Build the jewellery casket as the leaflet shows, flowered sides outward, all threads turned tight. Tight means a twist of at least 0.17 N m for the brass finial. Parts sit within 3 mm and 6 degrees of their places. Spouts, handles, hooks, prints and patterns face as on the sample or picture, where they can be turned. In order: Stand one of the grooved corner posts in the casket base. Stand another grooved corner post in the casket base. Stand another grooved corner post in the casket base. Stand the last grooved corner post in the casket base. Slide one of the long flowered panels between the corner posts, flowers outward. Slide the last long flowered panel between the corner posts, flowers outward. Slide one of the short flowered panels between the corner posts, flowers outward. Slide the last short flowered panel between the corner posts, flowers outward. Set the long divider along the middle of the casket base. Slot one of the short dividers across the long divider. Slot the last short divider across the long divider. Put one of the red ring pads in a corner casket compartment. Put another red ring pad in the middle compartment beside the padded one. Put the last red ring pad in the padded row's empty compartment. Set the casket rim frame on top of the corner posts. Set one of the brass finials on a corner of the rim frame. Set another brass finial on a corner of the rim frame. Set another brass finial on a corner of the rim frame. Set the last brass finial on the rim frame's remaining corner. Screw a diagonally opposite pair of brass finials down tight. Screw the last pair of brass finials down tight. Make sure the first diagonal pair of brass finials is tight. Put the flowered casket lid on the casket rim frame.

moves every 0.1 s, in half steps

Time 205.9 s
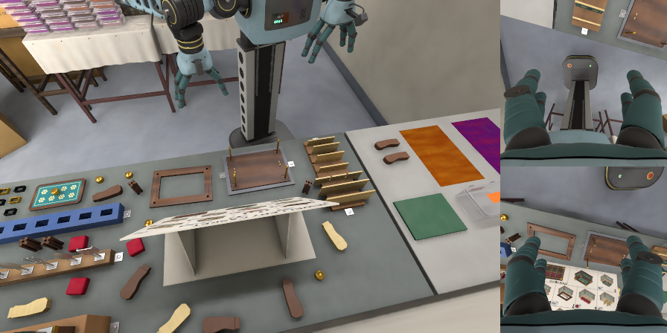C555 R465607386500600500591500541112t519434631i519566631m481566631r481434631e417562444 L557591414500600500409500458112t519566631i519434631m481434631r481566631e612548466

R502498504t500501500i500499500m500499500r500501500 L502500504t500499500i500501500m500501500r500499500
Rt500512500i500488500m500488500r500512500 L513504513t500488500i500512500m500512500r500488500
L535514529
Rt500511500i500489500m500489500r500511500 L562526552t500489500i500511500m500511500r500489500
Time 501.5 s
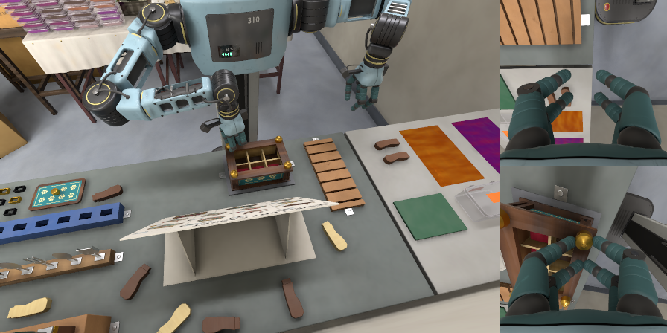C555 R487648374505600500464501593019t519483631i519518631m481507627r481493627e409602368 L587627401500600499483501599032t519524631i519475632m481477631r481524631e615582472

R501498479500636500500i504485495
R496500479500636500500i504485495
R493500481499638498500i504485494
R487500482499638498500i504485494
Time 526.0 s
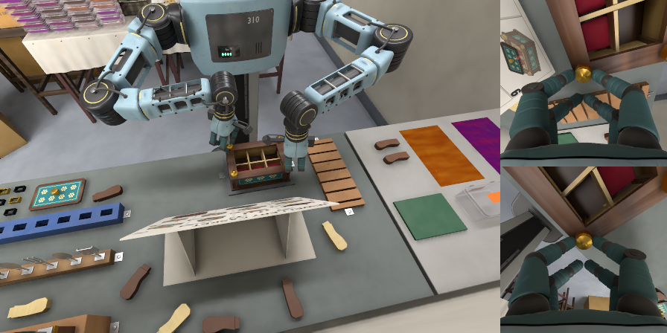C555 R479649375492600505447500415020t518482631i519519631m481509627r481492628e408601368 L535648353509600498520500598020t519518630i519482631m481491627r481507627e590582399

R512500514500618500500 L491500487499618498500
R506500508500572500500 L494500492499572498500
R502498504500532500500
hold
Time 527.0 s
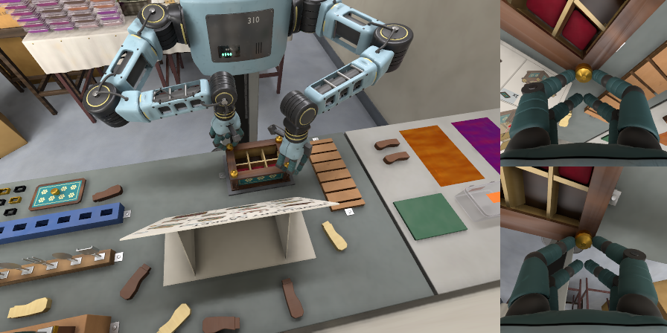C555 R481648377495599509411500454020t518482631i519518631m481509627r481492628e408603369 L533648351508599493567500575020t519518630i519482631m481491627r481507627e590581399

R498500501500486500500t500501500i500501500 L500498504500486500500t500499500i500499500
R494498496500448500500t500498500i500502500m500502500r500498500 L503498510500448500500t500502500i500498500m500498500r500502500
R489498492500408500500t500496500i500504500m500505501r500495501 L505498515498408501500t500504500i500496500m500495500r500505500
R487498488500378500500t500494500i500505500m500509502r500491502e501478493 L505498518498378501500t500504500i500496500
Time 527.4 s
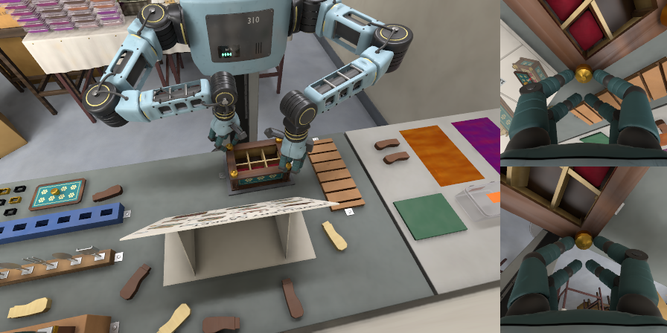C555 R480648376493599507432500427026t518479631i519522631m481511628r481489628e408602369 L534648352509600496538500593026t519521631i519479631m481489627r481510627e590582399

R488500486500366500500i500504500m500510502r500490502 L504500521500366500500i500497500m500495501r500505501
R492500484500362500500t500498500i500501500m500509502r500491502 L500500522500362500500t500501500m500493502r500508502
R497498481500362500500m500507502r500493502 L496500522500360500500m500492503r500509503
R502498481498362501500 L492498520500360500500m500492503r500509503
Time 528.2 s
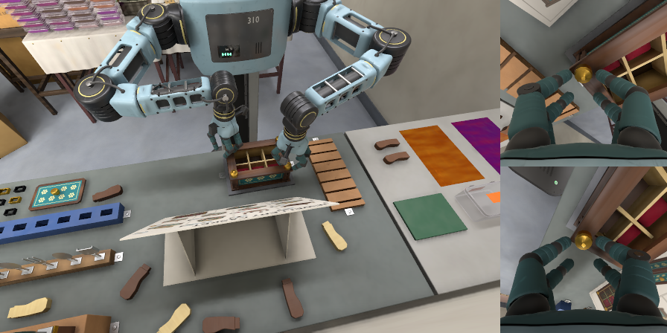C555 R480648369494600492578500437031t518476631i519524631m481523631r481477631e408596367 L531648358503600509405500531031t519524631i519477631m481477631r481523631e590584399

R519498493500362500500 L479498504500360500500m500499500
R520500495500362500500 L479498499500360500500
R520500499500362500500 L482498496500360500500
R520498504500362500500 L483500493498362501500
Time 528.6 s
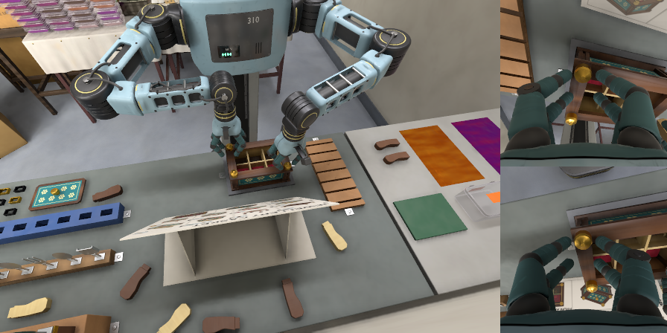C555 R484648368501600490599500513031t518476631i519524631m481523631r481477631e407593367 L528648357496600509413500451031t519524631i519477631m481477631r481523631e590584400

R518498509498360501500 L486500489498362501500
R517498512498360501500e497486499 L487500488498362501500
R514500515500362500500e497484499 L490498485501360502500
R512500519500362500500 L495498482501360502500
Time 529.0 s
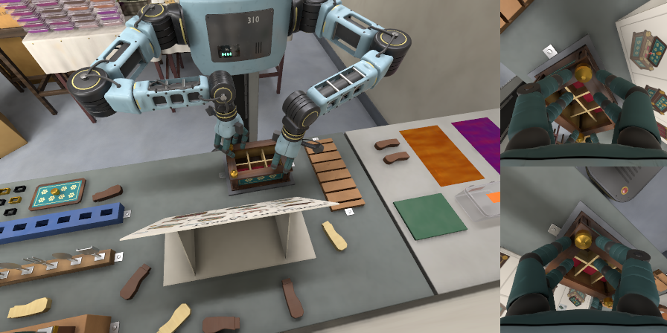C555 R487648370508600494557500582031t518476631i519524631m481523631r481477631e407591367 L525648355491600502476500403031t519524631i519477631m481477631r481523631e591585400

R508500521500362500500 L500498482501360502500
R504498521500362500500 L503498483500362500500
R500498522500362500500 L507498483500362500500
R496498522500360500500 L511498486500360500500e500496500
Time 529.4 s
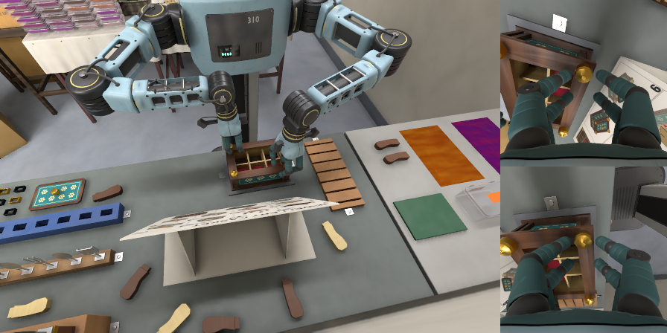C555 R487648374509600502480500598031t518476631i519524631m481523631r481477631e406590367 L526648351492600495555500416031t519524631i519477631m481477631r481523631e591585401

R492500520500366500500t501506500i500495500m500495500r500505500 L513500487498366501500t500496500i500505500m500504500r500496500e500496500
R492500515500394500500 L512500492498392501500e496496497
R495502512500428500500i500495500 L507500496500428500500t500496500i500505500m500505500r500496500e496500497
R496500506t500503499i500496499m500497499r500504499 L504500500500464500500t499500500i500501500m500501500r500499500e496500497
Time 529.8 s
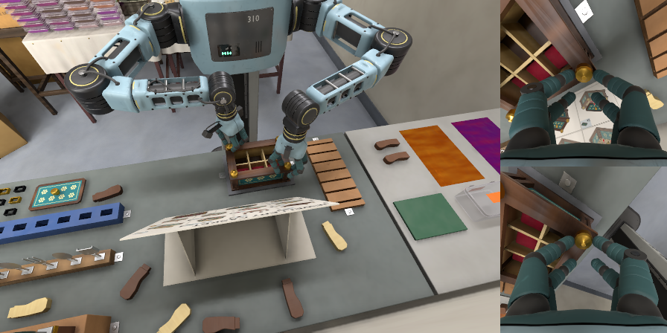C555 R486649376507600507428500570022t519481632i519520631m481519631r481482631e407589367 L528648349496599491592500462023t519520631i519481631m481481631r481519631e591585401

R499500503500496500500t500506497i500492497m500493497r500508497 L501500502500496500500t500497499i500506498m500505498r500495498
R504498496500546500500t500507497i500489496m500490497r500510496 L495500507500546500500t500494498i500511496m500509497r500491497
R508500489500594500500 L488500511500594500500m500510497r500490497
R508498485499626498500t500508498i500489497r500506499 L486500516500626500500t500494498i500512496
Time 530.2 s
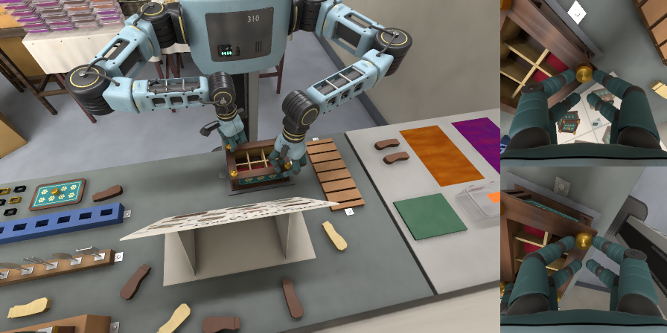C555 R487649375508600505453500588020t519482630i519518631m481510628r481491628e407589367 L527648350494599492577500436020t519519630i519482630m481489628r481511628e591585401

R505498484499638498500m500497499r500503499e498502501 L488500517500640500500t500493499m500505499r500495499
R500498482500642500500 L492498520500642500500t500493498e500502500
R497498481500642500500 L496498522500642500500e496496496
R494498483500642500500 L500498522500642500500
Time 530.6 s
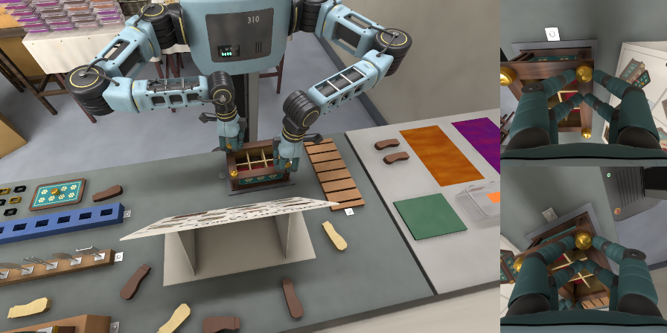C555 R487649371509600497533500594020t519482631i519518631m481508628r481493627e406590367 L525648354490599500504500400020t519518630i519482631m481492628r481508627e591585400

R490500485500642500500 L505500522500644500500
R485498488500642500500 L508500521498644501500
R484500490500642500500 L512500519498644501500
R482500496500642500500 L514500515500642500500
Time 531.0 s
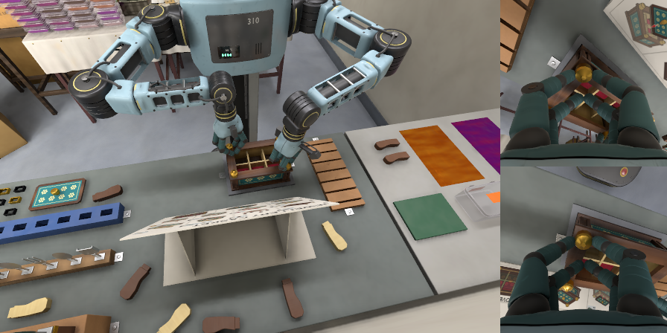C555 R485649368504600491592500538020t519482631i519518631m481508628r481493627e407592367 L527648357493600507428500431020t519518630i519482631m481492628r481508627e591585400

R479500499500642500500e504508500 L517500512499642498500
R479498504500644500500 L520500508499642498500
R479498508500644500500 L520498504500644500500
R481498512500642500500 L520500499500644500500
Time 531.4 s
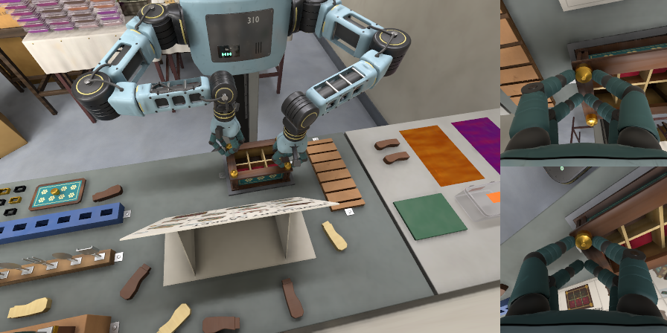C555 R481649369496600491590500456020t519482631i519518631m481508628r481493627e407594367 L530648358501600510400500508020t519518630i519482631m481492628r481508627e590585400

R485500514500642500500 L520498495500644500500
R487500518500642500500e505516502 L518498491500642500500
R490500521500642500500e504516503 L514498488499642498500
R496498522500642500500e504516503 L511500486499642498500
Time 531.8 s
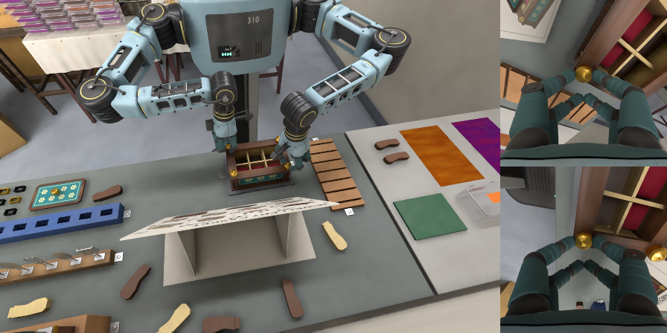C555 R479649371490599497528500404020t519482631i519518631m481508628r481493627e408597368 L534648356508600506440500580020t519518630i519482631m481492628r481508627e590584399

R500498522500642500500e502518504 L507500483500644500500
R503498523500642500500e500518504 L504500482500644500500
R506500521500642500500 L500498482500644500500
R512500519500642500500 L495498482500642500500
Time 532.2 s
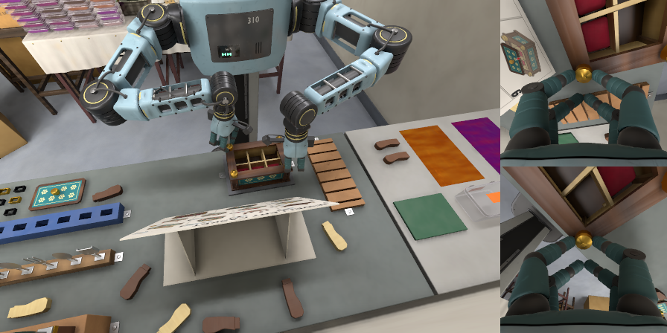C555 R479649375491599505447500415020t519482631i519519631m481508628r481493627e408600368 L534648353509600498520500598019t519518630i519482631m481492628r481508627e590583399

R513498516500636500500 L492500484499634498500e499492498
R510498511500596500500 L495500489499596498500
R505500506500552500500t500507498i500488495 L496500496
L499500498500518500500
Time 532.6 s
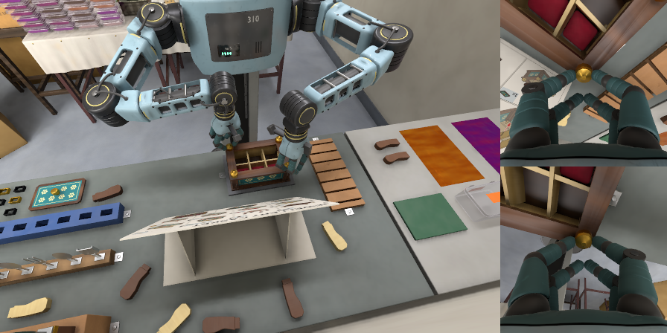C555 R481648377495599509412500453019t518482631i519518631m481508628r481493627e408603369 L533648351508599493566500575019t519518630i519483631m481492628r481508627e590581399

hold
hold
hold
R501500502500496500500t500503499i500494498 L501500502500498500500t500497499i501506498
R499498503500494500500t500499500i500500501 L501500502500494500500t499500500i500499500
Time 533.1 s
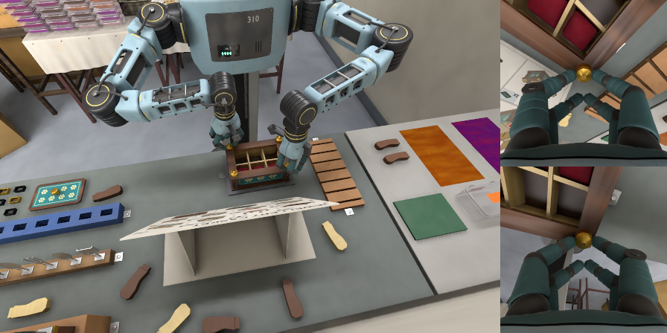C555 R481648377495599509411500453020t518482631i519518631m481508628r481493627e408603369 L533648351507599493566500575019t519518630i519483630m481492628r481508627e590581399

Rt500498500i500502500m500502500r500498500 Lt500502500i500498500m500498500r500502500
Rt500496500i500504500m500505500r500495500 Lt500504500i500496500m500495500r500505500
R501500502t500495500i500505500m500509502r500490502 Lt500504500i500496500
Rm500510503r500489503 Li500497500
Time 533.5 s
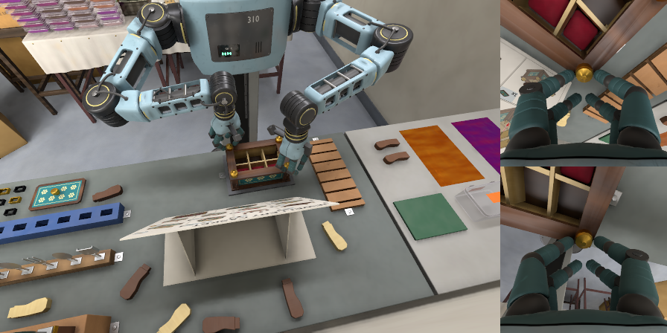C555 R481648377495599509413500452028t518478631i519522631m481512628r481488627e408603369 L533648351508600494565500576026t519522630i519479631m481489628r481511628e590582399

Ri500501500m500509503r500490503 Lt500500501i500498500m500492502r500508502
R498500501500494500500m500507502r500493502 L500498504500494500500t500500501m500491503r500509503
R495498498500468500500t501500500m500505501r500495501 L504498507500460500500m500491503r500509503
R491498496498438501500r500497501 L506498513500420500500t500501500i500499500m500494502
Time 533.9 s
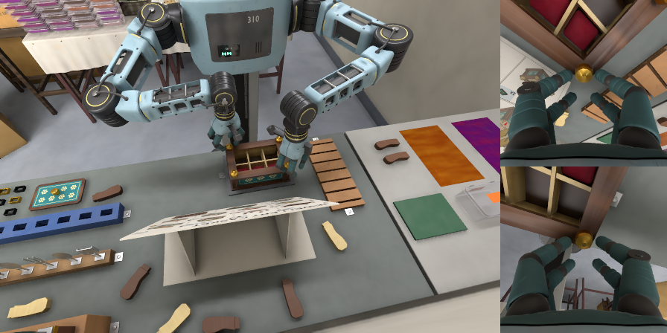C555 R481648377495599509415500447031t518476631i519524631m481521631r481479630e408603369 L534648351508600494560500580029t519523631i519477631m481481630r481520630e590582399

R490498494498418501500 L506500517498392501500m500496501r500504501
R492500493500414500500t500505500i500495500m500496500r500504501 L505500518500388500500t500495500i500504500m500504500r500496500
R495500494500438500500 L503500514500420500500t500495500r500496500
R498500496500466500500t500505500i500495500m500495500r500505500 L500500509500458500500t500495500m500505500r500496500
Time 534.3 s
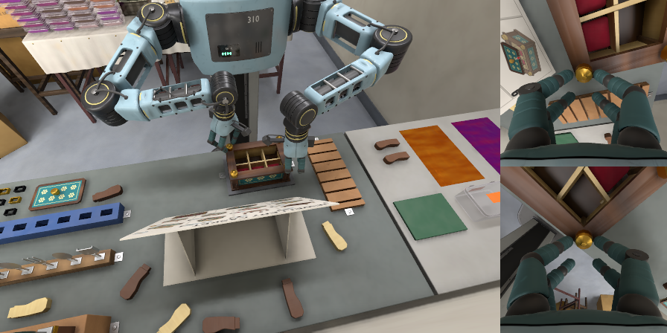C555 R479648375491599505448500415025t519480631i519521631m481520631r481480631e408601369 L535648353510600500504500600024t519520631i519479631m481481631r481519631e590583399

Rt500505500i500495500m500495500r500505500 Lt499500500i500504500m500504500r500496500
Rt500507498i500489497m500490497r500511496 Lt500499500i500501500m500501500r500500501
Rt500517492i500474487m500476488r500525487 Lt500489496i500516494m500515494r500485494
Rt500523488i500464479m500469481r500532480 L498498501500500500500t500479490i500530485m500528485r500472485
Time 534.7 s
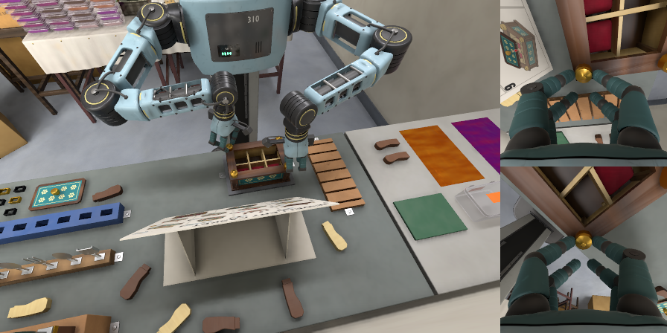C555 R479648375491599505452500412019t519483631i519518631m481509628r481492628e408601369 L534648354510600500498500600020t519518631i519482631m481486630r481515630e590583399

Rt500520490i500469483m500480488r500520488 Lt500474486i500537478m500534478r500466478
R499500503t500519492i500470485m500483491r500517491 Lt500477489i500533481m500522486r500478486
Ri500470484 Lt500479491i500533482m500520488r500480488
Ri500469484 Li500532482m500519488
Ri500470485 L500502500t500480492i500531483m500519489r500481489
R501502502500502500500t500517493i500471486m500484491r500515491 Lt500481492i500530484m500518490r500482490
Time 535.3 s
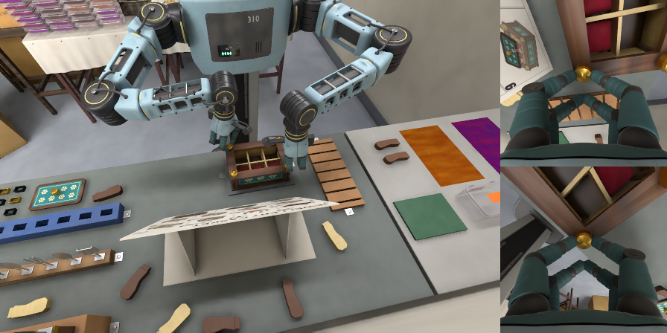C555 R479648375491600505452500412017t519484630i519517631m481506627r481495627e408601369 L534648354510600500498500600016t519516630i519484630m481495626r481506626e590583399

Rt500516494i500472487m500485492r500514492 Li500529485m500517490r500483490
R501504502i500473487m500486493r500513493 L500504500500502500500t500482493i500527486m500515491r500484491
Rt500515494i500474487m500487493 Lt500483493i500526487m500514492r500486492
Ri500474488r500512493 Lt500484494i500525488m500513493r500486493
